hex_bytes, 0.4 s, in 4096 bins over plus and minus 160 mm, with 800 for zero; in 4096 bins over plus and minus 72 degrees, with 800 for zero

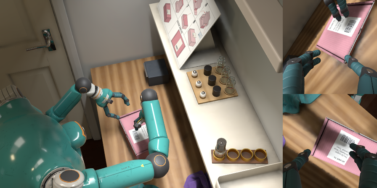R -59 1467 927, -6 99 -10, -78 2 63, 102, tips 0 -59 146, 12 59 147, -12 60 148. L -182 1468 1070, 66 75 -3, -57 47 -67, 62, tips 0 48 147, 12 -32 147, -12 -32 147. Base. Camera 1595, -5 79 62, 100 6 0

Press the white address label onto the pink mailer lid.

A817327628008008000008007B87FD80086E7F78008377FC6936C35CF80080080003F8009208018006A480A8006A480A800800800
